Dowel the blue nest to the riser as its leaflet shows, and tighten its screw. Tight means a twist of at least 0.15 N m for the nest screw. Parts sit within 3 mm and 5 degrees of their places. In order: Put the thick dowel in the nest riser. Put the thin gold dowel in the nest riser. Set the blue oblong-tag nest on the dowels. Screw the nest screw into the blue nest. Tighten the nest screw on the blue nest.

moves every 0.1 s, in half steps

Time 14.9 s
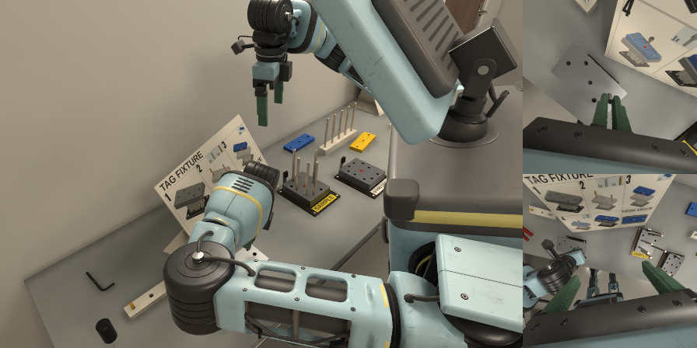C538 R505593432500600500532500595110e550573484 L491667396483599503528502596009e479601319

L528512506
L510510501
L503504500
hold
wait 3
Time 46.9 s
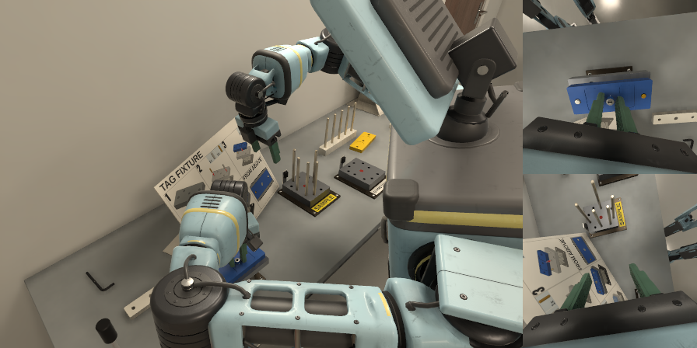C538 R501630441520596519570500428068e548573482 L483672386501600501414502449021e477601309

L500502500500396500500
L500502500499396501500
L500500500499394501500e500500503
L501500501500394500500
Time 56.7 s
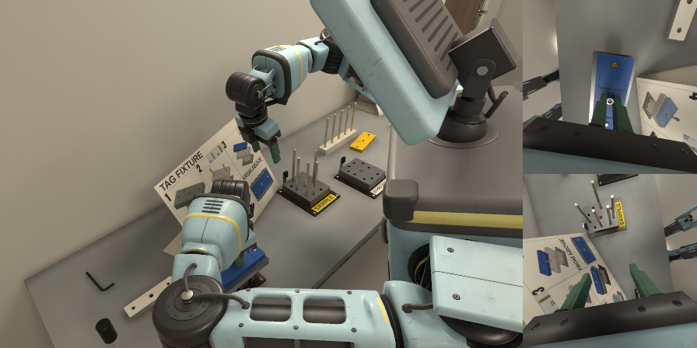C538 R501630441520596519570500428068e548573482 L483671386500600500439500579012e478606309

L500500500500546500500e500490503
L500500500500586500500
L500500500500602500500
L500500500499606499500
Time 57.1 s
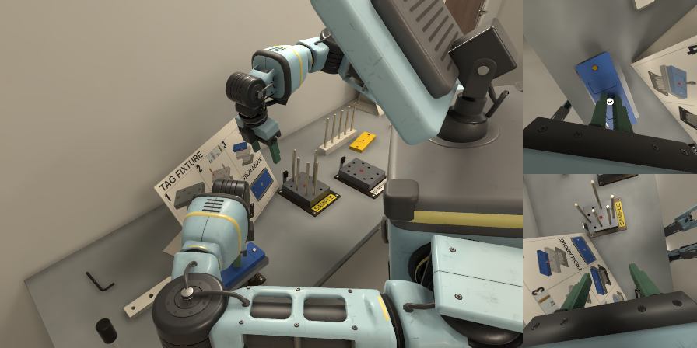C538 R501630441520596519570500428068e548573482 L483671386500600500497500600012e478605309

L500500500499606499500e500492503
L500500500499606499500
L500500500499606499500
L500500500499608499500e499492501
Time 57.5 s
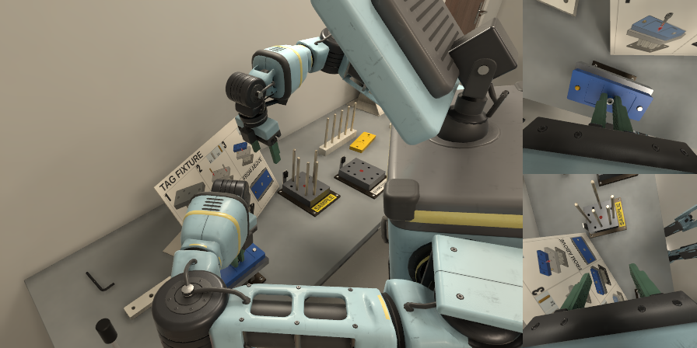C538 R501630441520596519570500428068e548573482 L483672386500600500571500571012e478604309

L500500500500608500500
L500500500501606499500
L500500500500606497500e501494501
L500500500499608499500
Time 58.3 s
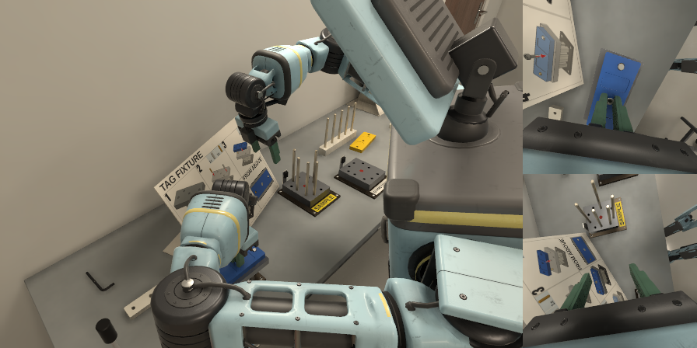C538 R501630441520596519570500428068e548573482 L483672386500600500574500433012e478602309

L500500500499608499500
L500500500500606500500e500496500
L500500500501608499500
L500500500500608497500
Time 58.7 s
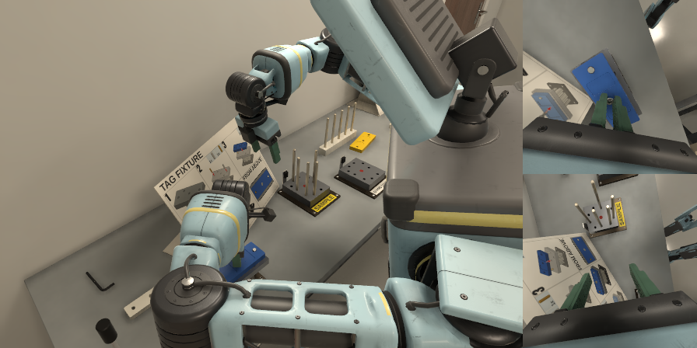C538 R501630441520596519570500428068e548573482 L483672386500600500491500400012e477601309

L500500500499606499500e500494503
L500500500500606500500
L500500500500606500500
L500500500500606500500e500496503
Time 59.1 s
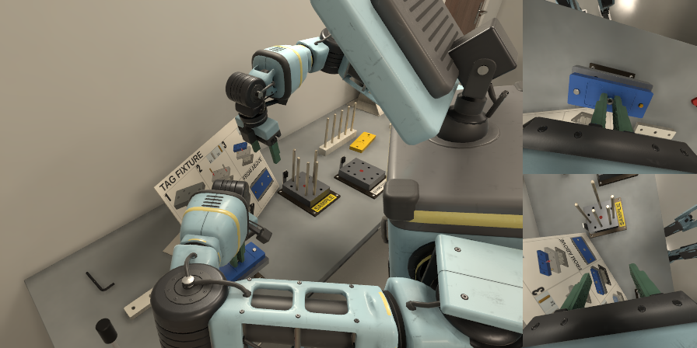C538 R501630441520596519570500428068e548573482 L483672386500600500422500437012e477601310

L500500500500608500500
L500500500499600499500
L500500500499560499500
L500500500500522500510
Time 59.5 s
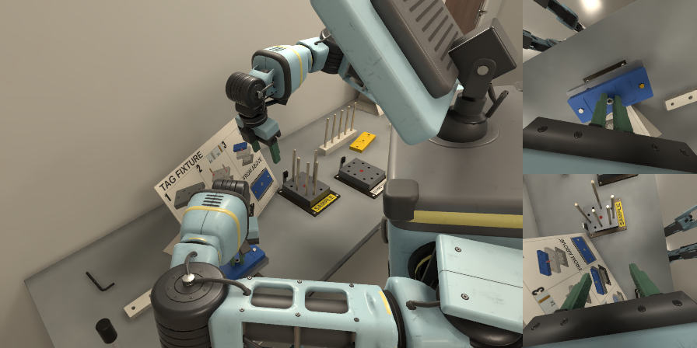C538 R501630441520596519570500428068e548573482 L483672386500600500400500490012e477601310

hold
hold
hold
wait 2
L500500500500454500500e500496500
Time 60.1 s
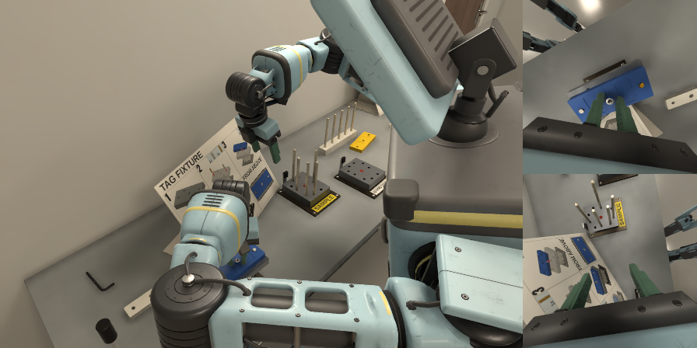C538 R501630441520596519570500428068e548573482 L483672386500600500400500491022e477601310

L500500500500410500500
L500500500500396500500
L500500500501394501500e500500500
L500500500500394503500
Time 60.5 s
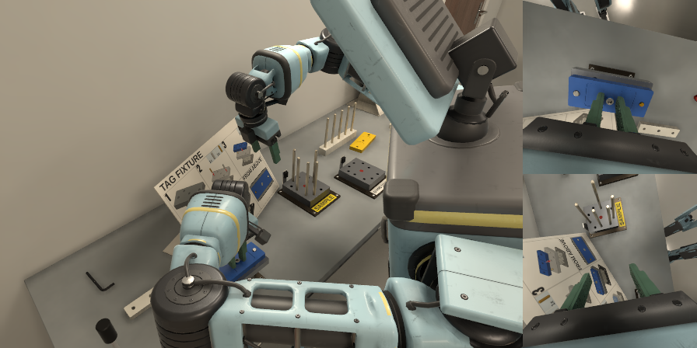C538 R501630441520596519570500428068e548573482 L483672386500600500432500426022e477601310

L500500500500394500500
L500500500500394500500e500502500
L500500500500394500500
L501500501501394501500
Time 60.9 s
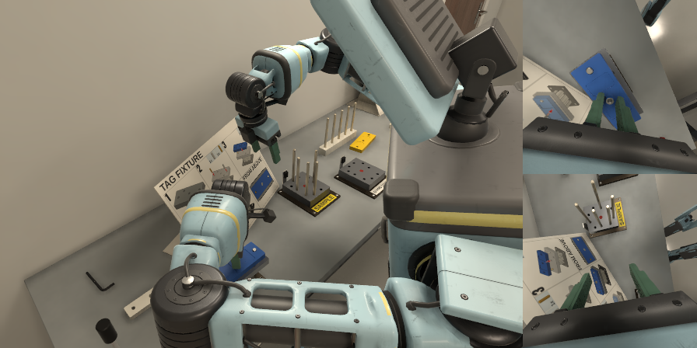C538 R501630441520596519570500428068e548573482 L483672386501600500506500400022e477601310

L500500500499394501500e500502500
L500500500499394501500
L500500500500392500500
L501500499500394500500e499500499
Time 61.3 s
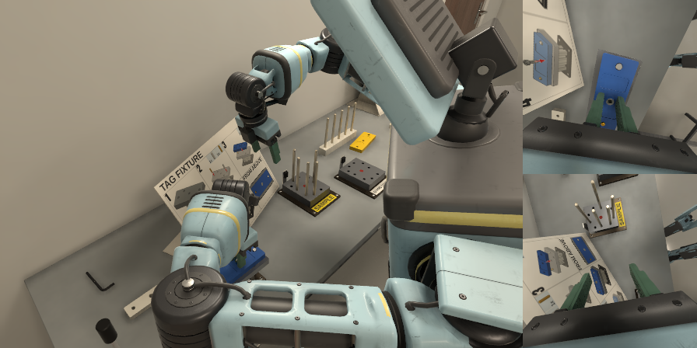C538 R501630441520596519570500428068e548573482 L483672386500600500577500436022e478603309

L500500500501394501500
L500500500500396503500
L500500500500394500500e501502501
L500498500500394500500
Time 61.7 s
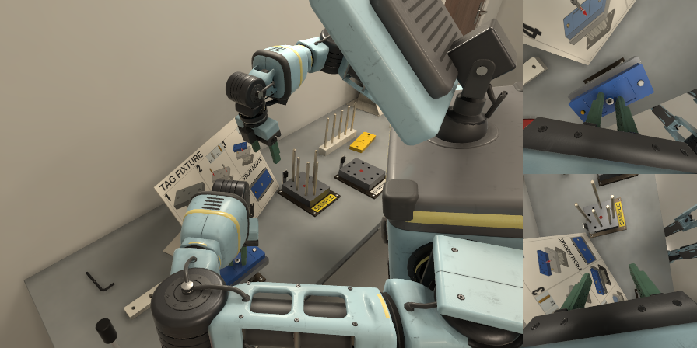C538 R501630441520596519570500428068e548573482 L483672386500600500599500511022e477603309

L500498500500394500500
L500502500500394500500e500504500
L500500500500394503500
L500500500500394503500
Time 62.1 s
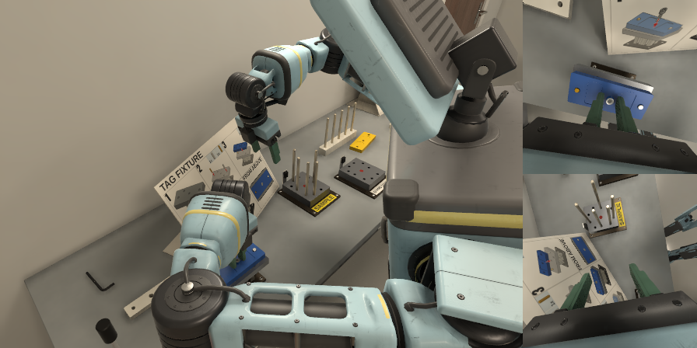C538 R501630441520596519570500428068e548573482 L483672386500600500568500573022e478603309

L500500500501394501500e501504499
L500500500500394500500
L500500500500394500500
L500502500501394501500e499506499
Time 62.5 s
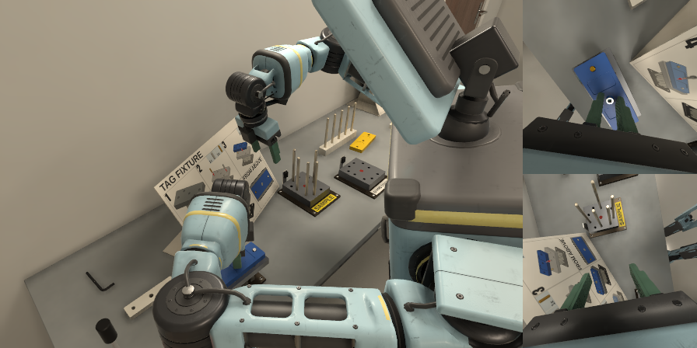C538 R501630441520596519570500428068e548573482 L483672386500600500484500599022e478605309

L500500500501402501500
L500500500500438500500
L500498500500478500500
hold
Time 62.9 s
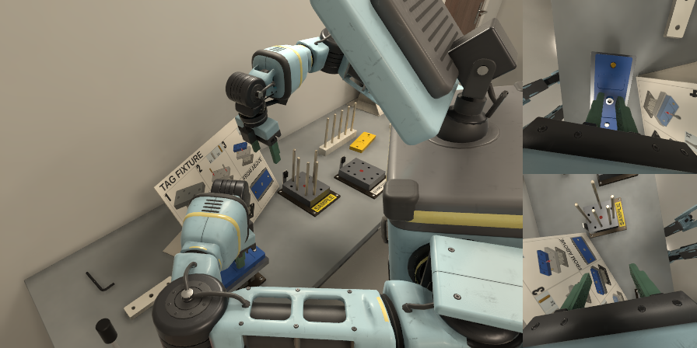C538 R501630441520596519570500428068e548573482 L483671386500600500441500581022e478606309

L500500500500500500478
hold
hold
hold
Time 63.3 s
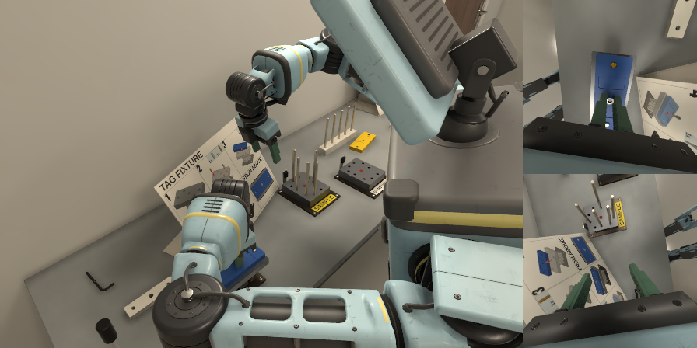C538 R501630441520596519570500428068e548573482 L483671386500600500441500580012e478606309

L500500500500508500500
L500500500500546500500
L500500500500584500500e499492501
L500500500500602500500
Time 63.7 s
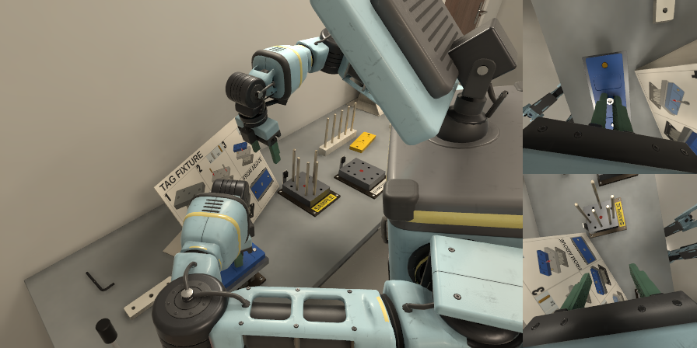C538 R501630441520596519570500428068e548573482 L483671386500600500470500595012e478605309

L500500500499606499500
L500500500499606499500e500492503
L500500500499606499500
L500502500499608499500
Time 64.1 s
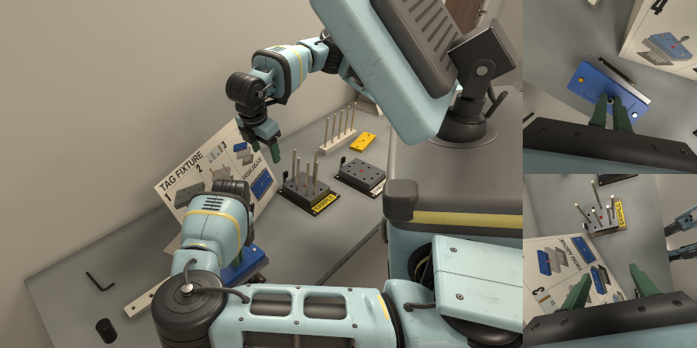C538 R501630441520596519570500428068e548573482 L483671386500600500549500587012e477604309

L500502500499606499500e501494501
L500502500501606499500
L500502500501606499500
L500500500499606499500e500494503
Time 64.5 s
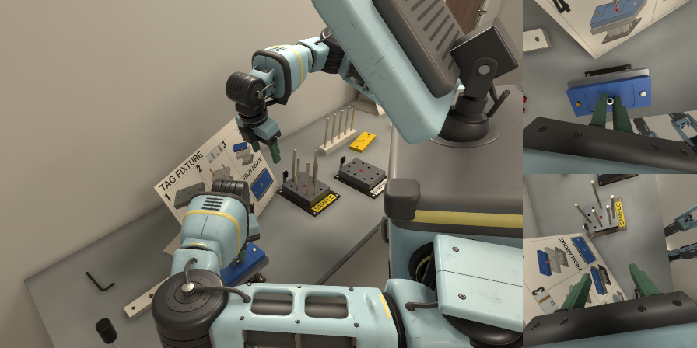C538 R501630441520596519570500428068e548573482 L483671386500600501597500525012e478603309

L500500500499606499500
L500500500500606500500
L500500500500606500500e499494501
L500500500500604500500
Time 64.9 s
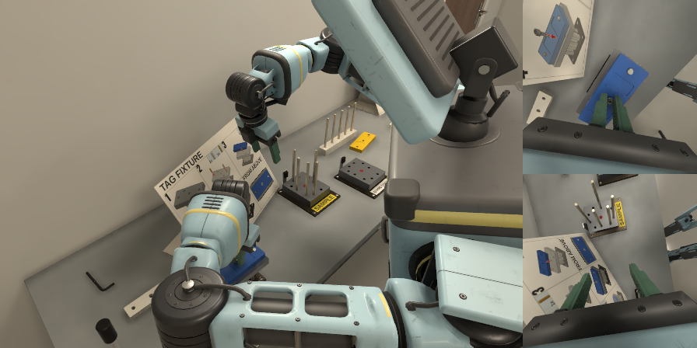C538 R501630441520596519570500428068e548573482 L483672386500600500590500457012e478602309

L500500500499606499500
L500500500499606499500e500496503
L500500500500606500500
L500502500501606499500
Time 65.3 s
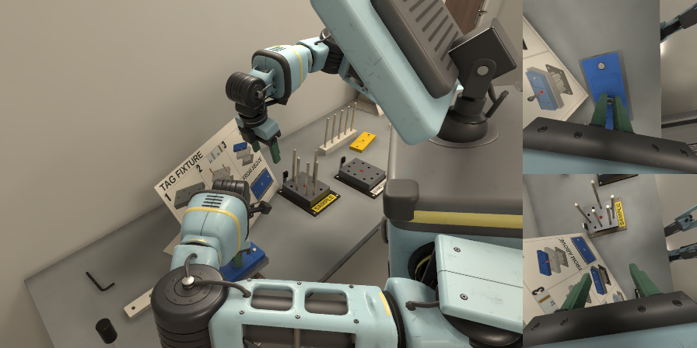C538 R501630441520596519570500428068e548573482 L483672386500600500521500402012e477601310

L500502500500606497500e500496500
L500502500499606499500
L500502500500606500500
L500502500500606500500e500496500
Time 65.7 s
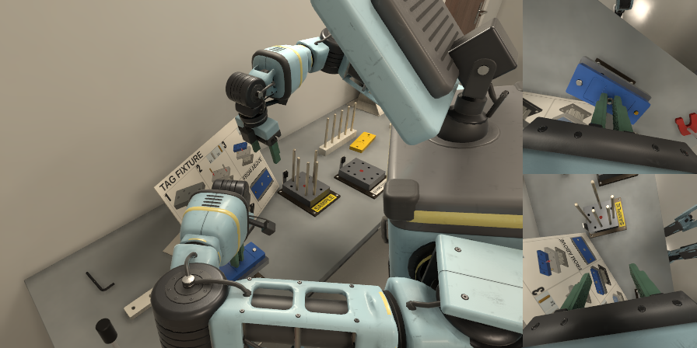C538 R501630441520596519570500428068e548573482 L483672386500600500453500412012e477601310

L500500500500606500500
L500502500499606499500
L500500500499600499500
L500500500501562499500
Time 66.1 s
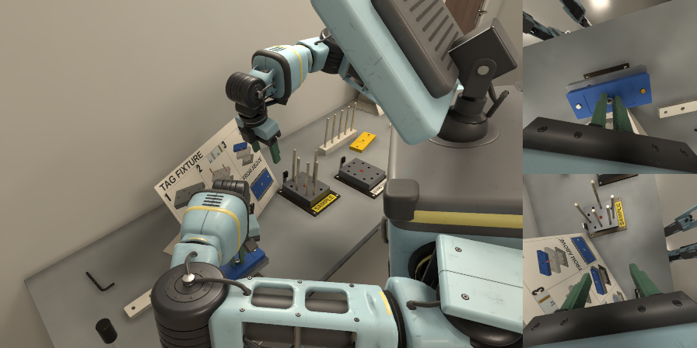C538 R501630441520596519570500428068e548573482 L483672386500600500404500473012e477601310

L500500500501522499510
hold
hold
hold
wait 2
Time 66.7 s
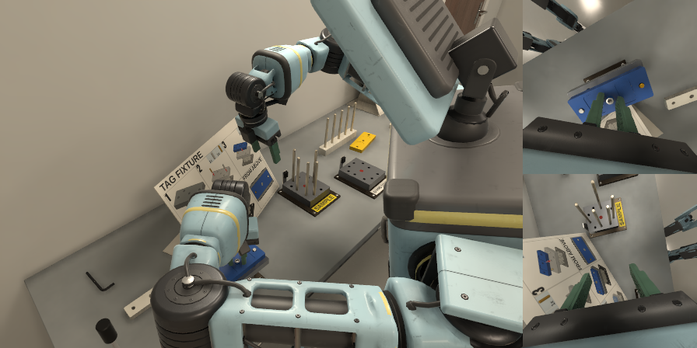C538 R501630441520596519570500428068e548573482 L483672386500600500400500491022e477601310

L500500500500454500500e500494503
L500500500499410501500
L500500500500396503500
L500500500501394501500e500502500
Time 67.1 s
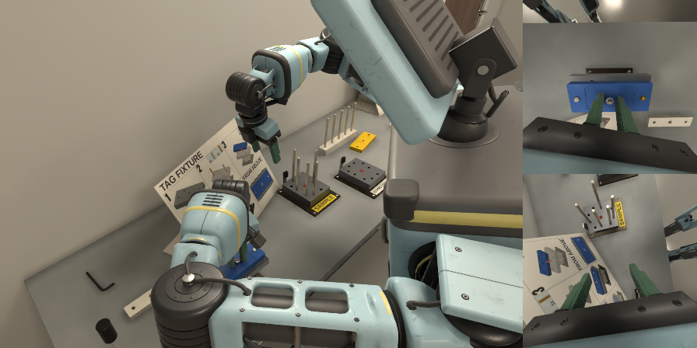C538 R501630441520596519570500428068e548573482 L483672386500600500419500442022e477601310

L500500500500392500500
L500500500500394500500
L500500500501394501500e500500500
L500500500500394503500
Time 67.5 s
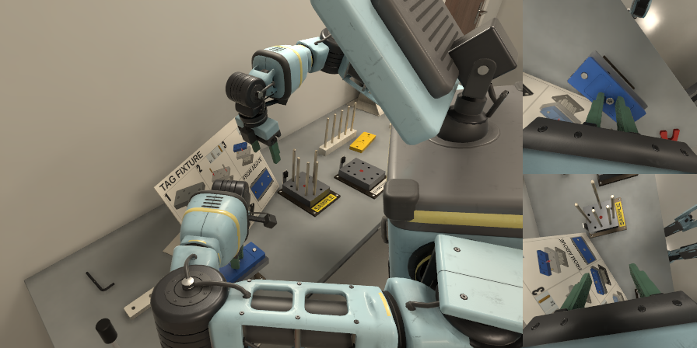C538 R501630441520596519570500428068e548573482 L483672386500600500486500401022e477601309

L500500500500394500500
L501500501500394500500e500502500
L500500500500392500500
L500500500500392500500
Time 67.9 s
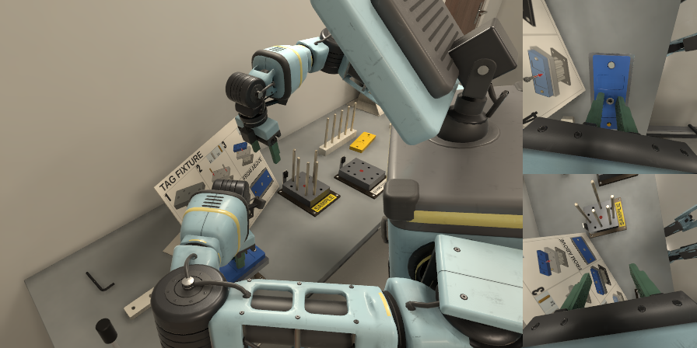C538 R501630441520596519570500428068e548573482 L483671386500600500562500422022e477602310

L500502500500394500500e500502500
L500500500499396501500
L500498500499394501500
L500500500501394501500e500502497
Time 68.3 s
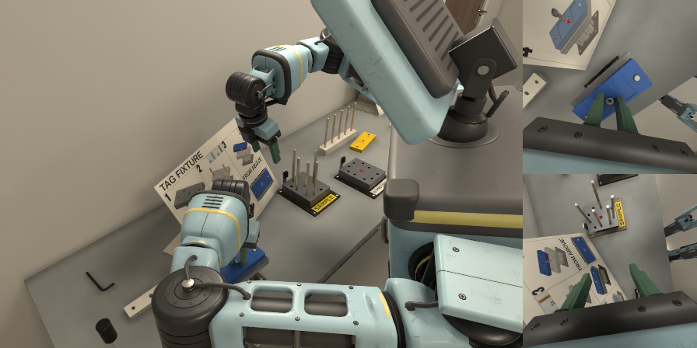C538 R501630441520596519570500428068e548573482 L483672386500600500600500491022e478603310

L500500500501394501500
L500500500500394500500
L500500500500394500500e500504500
L500500500500394503500
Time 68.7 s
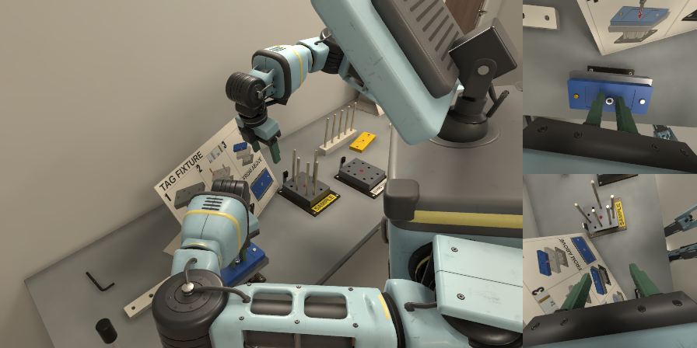C538 R501630441520596519570500428068e548573482 L483672386501600500581500558022e478603309

L500500500500394503500
L500500500500396500500e500504500
L500500500500394500500
L500500500501392501500
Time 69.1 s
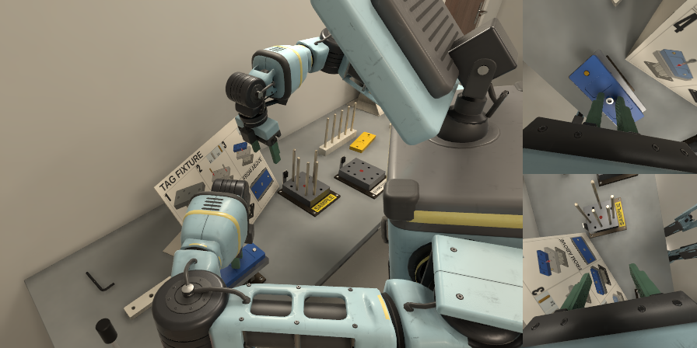C538 R501630441520596519570500428068e548573482 L483671386500600500504500600022e478604309

L500500500501394501500e500502497
L500500500500402500500
L500500500500440500500
hold
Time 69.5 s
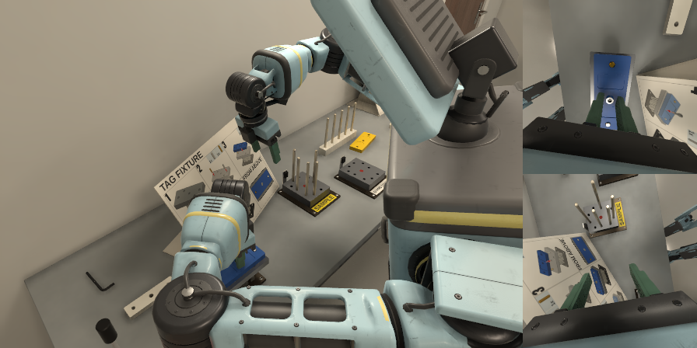C538 R501630441520596519570500428068e548573482 L483672386500600500442500581022e478605309

hold
L500500500500500500478
hold
hold
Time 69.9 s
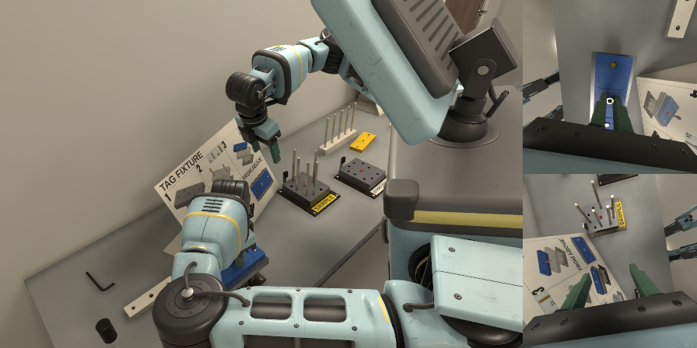C538 R501630441520596519570500428068e548573482 L483671386500600500441500580012e478605309

hold
L500500500500508500500
L500500500500544500500
L500500500500584500500e499492501
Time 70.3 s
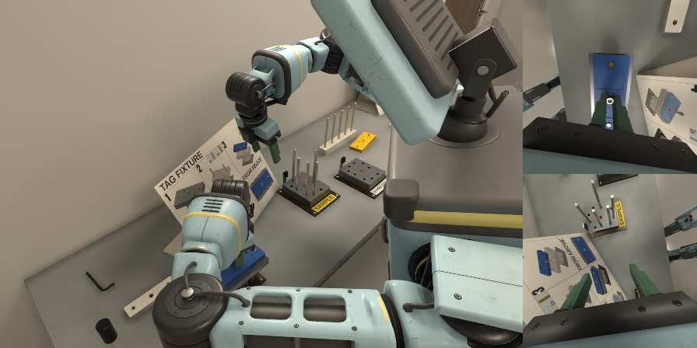C538 R501630441520596519570500428068e548573482 L483671386500600500453500588012e478605309

L500500500500602500500
L500500500499604499500
L500500500500606497500e501494501
L500500500500606497500
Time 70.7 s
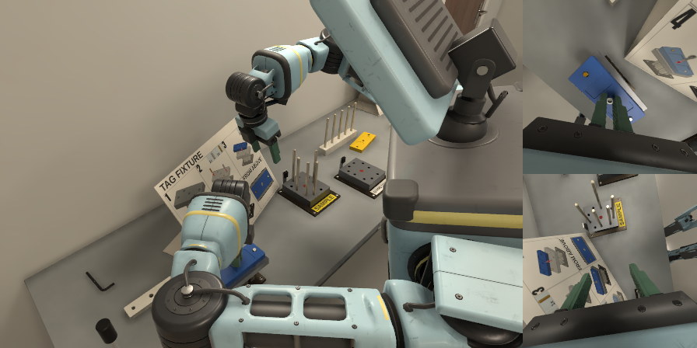C538 R501630441520596519570500428068e548573482 L483672386500600500519500598012e478604309

L500500500500606500500
L500500500500604500500
L500500500500606500500e499492501
L500500500499604499500
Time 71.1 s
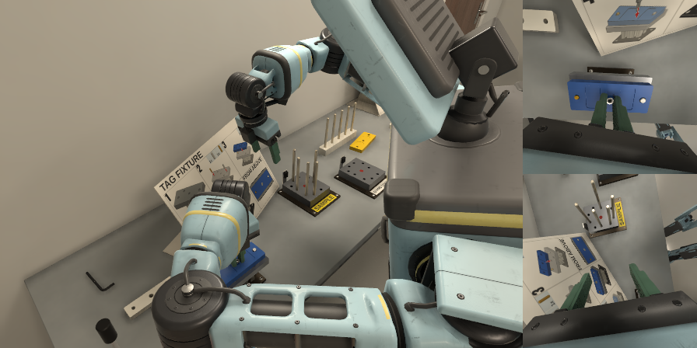C538 R501630441520596519570500428068e548573482 L483672386500600500589500546012e478603309

L500500500499606499500
L500500500500604500500e499494501
L500500500500604500500
L500500500499606499500
